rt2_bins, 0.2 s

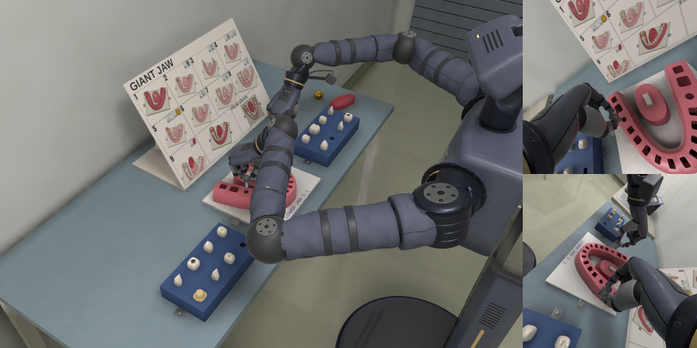R 573 -51 140, 0 0 -100, 1 100 0, 4, tips 15 33 124, 16 60 125, 7 45 62, -10 43 56, -22 41 51. L 577 148 119, 0 1 -100, -98 -19 0, 5, tips 15 -33 124, 16 -59 126, 7 -45 62, -10 -42 56, -22 -41 51. Base. Camera 15 943 1020, 40 -62 -68, -84 -55 1

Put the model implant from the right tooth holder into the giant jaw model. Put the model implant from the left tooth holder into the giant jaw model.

0 132 157 121 126 128 168 255 128 128 128 128 128 128 128 128 128 128 128 128 128 128 128 129 127 126 128 128 128 255 128 128 128 128 128 128 128 128 128 128 128 128 128 128 128 128 128 128
